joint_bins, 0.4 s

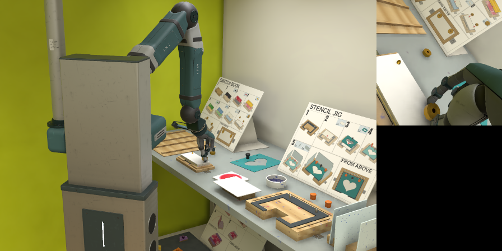R joints 25 46 134 -37 0, 447 -160 42, 0 0 -100, 91 -41 0, 3, tips 4 34 124, 26 58 125, 6 45 69. Torso joints 696. Base. Camera -1297 -591 683, 92 27 -27, 28 -96 0

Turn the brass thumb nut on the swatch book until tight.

128 128 128 128 128 0 132 128 126 124 128 128 128 128 128 128 128 128 128
